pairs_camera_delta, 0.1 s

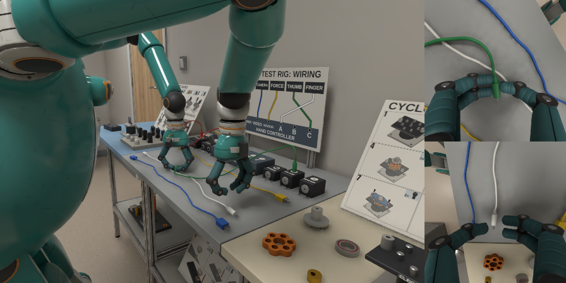R 43 123 632, -1 97 24, 79 -14 60, 20, tips 0 -19 129, 12 18 131, -12 18 131. L -124 100 915, -1 97 24, -98 -6 21, 8, tips 0 15 129, 12 -11 131, -12 -11 131. Base. Camera 1126, 1 -97 -25

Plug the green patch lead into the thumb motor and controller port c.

R: position x=+0 y=+0 z=+0 grip=+1 index index_x=+0 index_y=+0 index_z=+0 middle middle_x=+0 middle_y=+0 middle_z=+0 | L: position x=+1 y=+1 z=+0 rotation rx=+0.0 ry=+0.0 rz=-0.1 grip=-8 thumb thumb_x=+0 thumb_y=-4 thumb_z=-2 index index_x=+0 index_y=+4 index_z=-2 middle middle_x=+0 middle_y=+4 middle_z=-2
